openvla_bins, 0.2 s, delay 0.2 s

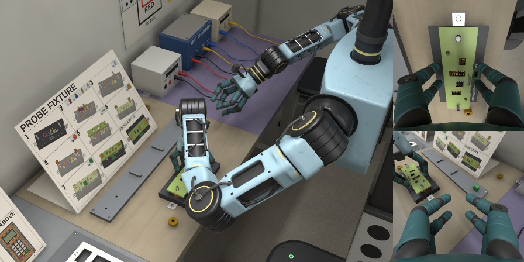R 75 -83 1537, -77 62 17, -36 -62 70, 25, tips 19 -20 131, 19 20 131, -19 21 131, -19 -21 131. L -12 111 1419, -1 75 67, 87 33 -36, 65, tips 19 40 131, 19 -40 131, -19 -40 131, -19 40 131. Base. Camera 1080, 0 -74 -67

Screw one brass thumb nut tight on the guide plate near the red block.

128 128 128 128 128 128 56 128 128 128 128 128 128 128 128 128 128 128 128 122 140 105 124 101 104 147 128 128 128 128 128 128 128 128 128 128 128 128 128 128 128
